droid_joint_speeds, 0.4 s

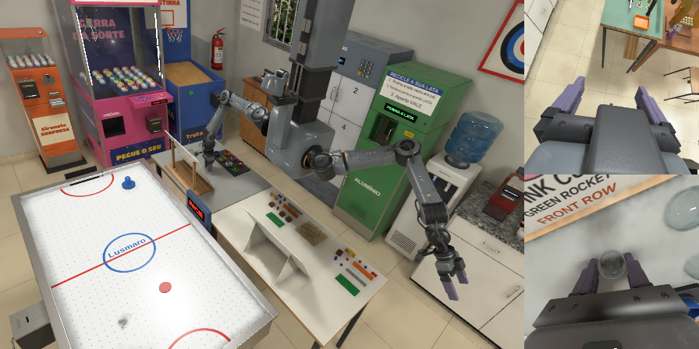R joints 51 91 -120 86 -22 5 -89, 149 -649 17, 0 0 -100, -6 -100 0, 48. L joints 54 145 -86 95 -44 -11 148, -50 892 453, -10 70 -71, 99 14 0, 94. Torso joints 544. Base. Camera 968 933 1322, -52 -61 -60, -82 56 13

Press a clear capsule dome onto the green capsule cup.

[0.00, 0.29, 0.07, 0.36, -0.07, -0.16, -0.09, 0.59, 0.00, 0.00, 0.00, 0.00, 0.00, 0.00, 0.00, 0.00, 0.000, 0.000, 0.000, 0.000]
